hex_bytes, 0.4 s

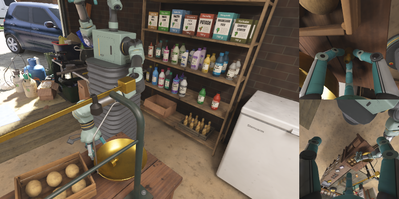R -371 -34 996, 0 100 0, 84 0 -54, 142, tips 0 -82 147, 71 41 147, -71 41 147. L -211 630 578, 24 95 -20, -84 30 45, 28, tips 0 20 146, 19 -11 146, -20 -11 146. Camera 656, 4 46 88, 100 -8 0

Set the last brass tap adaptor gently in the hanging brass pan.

8008008008008008000008008008008008008008008008008087F767E7EC7FD7C5E958008188188297E081F7D47EC81C
